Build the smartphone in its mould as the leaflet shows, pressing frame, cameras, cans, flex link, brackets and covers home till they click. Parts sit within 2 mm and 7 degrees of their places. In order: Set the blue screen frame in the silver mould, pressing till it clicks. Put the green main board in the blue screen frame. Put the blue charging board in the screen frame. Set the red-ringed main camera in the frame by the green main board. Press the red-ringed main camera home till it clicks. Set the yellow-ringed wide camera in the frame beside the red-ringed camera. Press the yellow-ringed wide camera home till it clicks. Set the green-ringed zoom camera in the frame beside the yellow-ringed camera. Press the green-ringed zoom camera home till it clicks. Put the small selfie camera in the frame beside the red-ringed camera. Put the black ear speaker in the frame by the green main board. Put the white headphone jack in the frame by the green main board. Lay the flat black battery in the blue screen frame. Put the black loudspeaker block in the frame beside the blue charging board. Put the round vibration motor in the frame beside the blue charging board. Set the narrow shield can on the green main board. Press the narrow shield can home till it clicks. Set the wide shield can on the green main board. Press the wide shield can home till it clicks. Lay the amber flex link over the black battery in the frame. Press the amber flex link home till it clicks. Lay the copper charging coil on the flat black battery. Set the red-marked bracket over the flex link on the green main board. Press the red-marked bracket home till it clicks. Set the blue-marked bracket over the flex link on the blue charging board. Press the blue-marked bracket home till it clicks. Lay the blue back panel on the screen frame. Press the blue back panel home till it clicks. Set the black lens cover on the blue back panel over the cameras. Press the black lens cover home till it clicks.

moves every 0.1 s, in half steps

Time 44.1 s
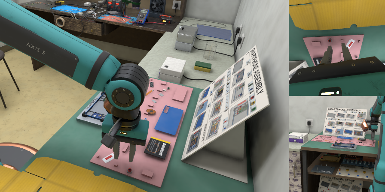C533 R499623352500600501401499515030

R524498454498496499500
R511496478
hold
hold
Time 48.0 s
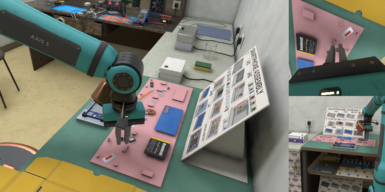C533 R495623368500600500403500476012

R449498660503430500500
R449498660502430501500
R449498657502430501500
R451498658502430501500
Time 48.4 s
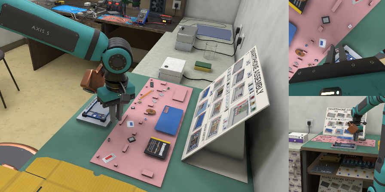C533 R487623396500600499421500438012

R451498658502430501500
R449498657502432501500
R451500648503434500500
R455502635503440500500
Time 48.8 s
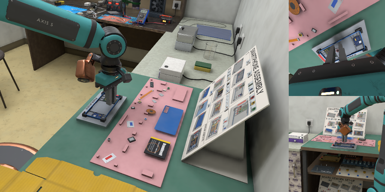C533 R480623420500600499449499414012

R467504606503452500500
R476506574502466501500
R486504541
R491502519
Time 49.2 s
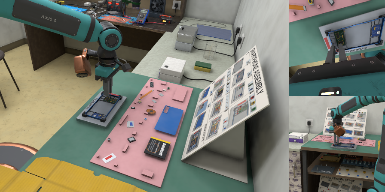C533 R475624434500600500469500405012

hold
hold
hold
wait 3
R498502499
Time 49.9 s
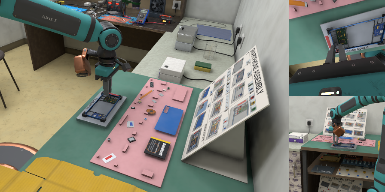C533 R475625436499600500470500404012

R498506499
R498510499
R497510497501498498500
hold
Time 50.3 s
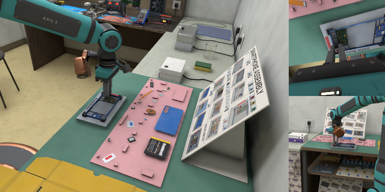C533 R475626435500600500471500404012

hold
hold
hold
R497498500500500500504
hold
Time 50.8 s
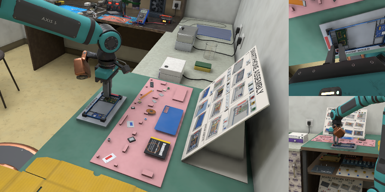C533 R475627435500600501471501404014

hold
R498494499
R498490499
R498488499
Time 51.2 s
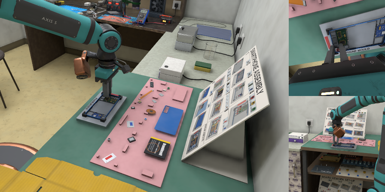C533 R475627435500600501471500404016

R498488499
hold
hold
hold
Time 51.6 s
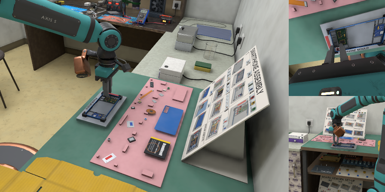C533 R475625435500600501471500404016

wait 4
R493498499498500499484
R487498500
R484500500
R483500498
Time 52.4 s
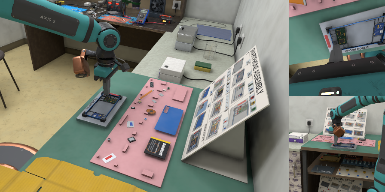C533 R474625435500600500471500404000

R487506500
R490510499
R496514499
R498516499
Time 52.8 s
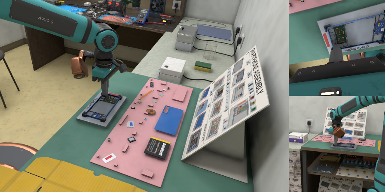C533 R472626435501600500471500404000

hold
R497516500
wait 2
R497502500
R498492499499502502500
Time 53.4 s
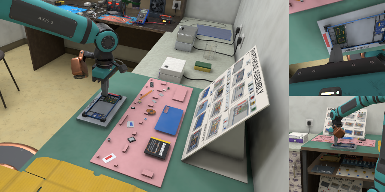C533 R472627435501600500471500404000

R504484498499510502500
R513478498500522500500
R527478497500546500500
R541484496501568498530
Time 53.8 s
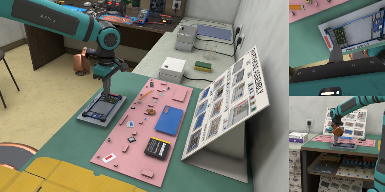C533 R474624435500600500462500408000

R555492495500588500500
R563494494500600500500
R566496494500606500500
R567496492501610498500
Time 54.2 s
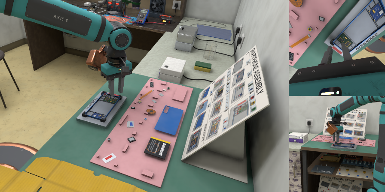C533 R485624435499600500418499443030

R567498492501610498500
R567496492501610498500
R567498492500610500500
R566496494500608500500
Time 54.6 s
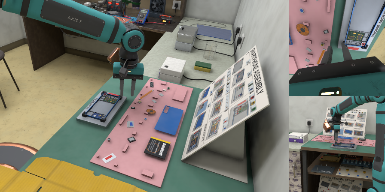C533 R496623433499600500400499500030

R563498494498606499500
R561496494500600497500
R551498493500582497500
R538496496501560498500
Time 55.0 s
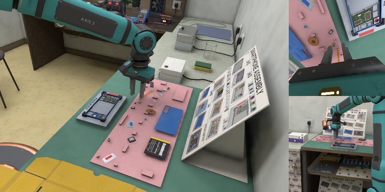C533 R505624433500600500413500550030

R521498497500536500500
hold
hold
hold
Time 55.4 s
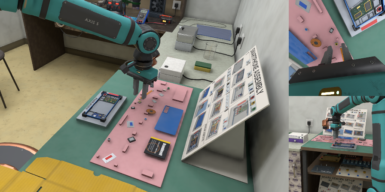C533 R507623433499600500419500559030

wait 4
R498506499500500500487
R498516499
R501528498501502498500
R501534498
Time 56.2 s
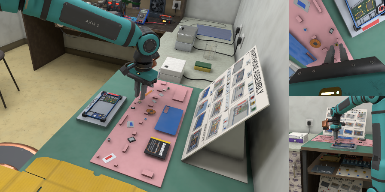C533 R507625433499600500419500559017

R500530497
R498522499
hold
R497504500
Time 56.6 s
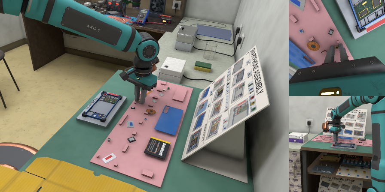C533 R508630432500600500420500560017

hold
hold
hold
R498496499500500500493
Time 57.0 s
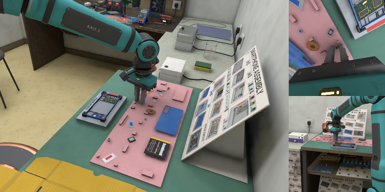C533 R508631433500600500420500560017

hold
R498498499500500500497
hold
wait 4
R498488499
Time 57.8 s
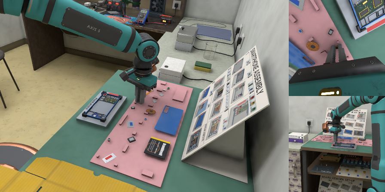C533 R508631433500600500420500560011

R496478499
R486466498500496500500
R467460498500492500500
R436462498500484500500
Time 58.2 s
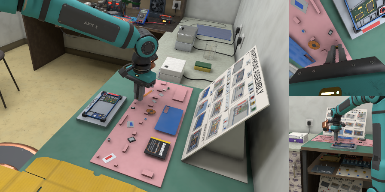C533 R505626432500600500418500558011

R405470500500476500500
R377480499500468500500
R361490502500464500500
R362498500500464500500
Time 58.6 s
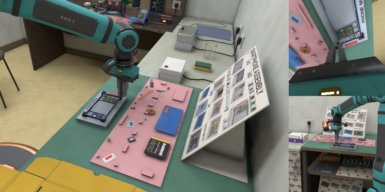C533 R487623433500600500410500544011

R374502499500466500500
R403504499500474500500
R432506499500482500500
R462504499
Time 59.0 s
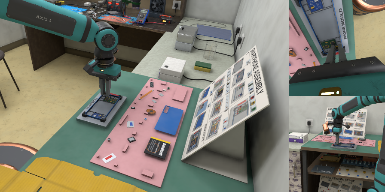C533 R472624432501600500405501530011

hold
hold
hold
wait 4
R498502499
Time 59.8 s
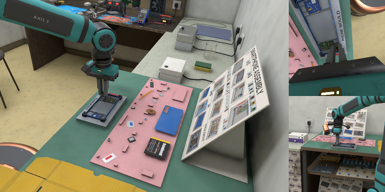C533 R471625432500600500404500530011

R500506500
R500510500
R500510500
hold
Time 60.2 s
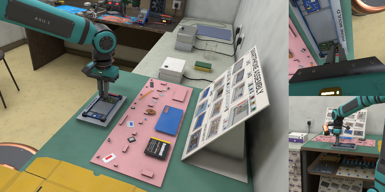C533 R471626433500600500404500530011

hold
hold
hold
R496498499
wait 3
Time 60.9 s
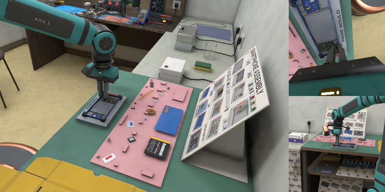C533 R471627433500600500404500530011

R498498499500498500504
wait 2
R498498499500500500500
R497496500
R497494500
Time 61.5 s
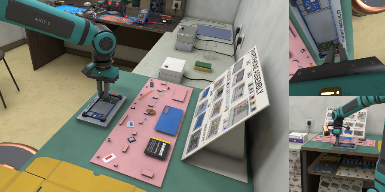C533 R471627433500600500404500529015

R497492500
R498490499
R498488499
hold
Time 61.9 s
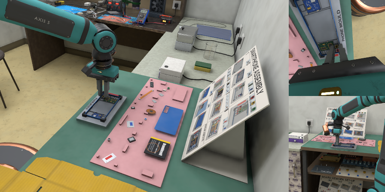C533 R471626433500600500404500529015

hold
hold
hold
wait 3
R498498499500500500485
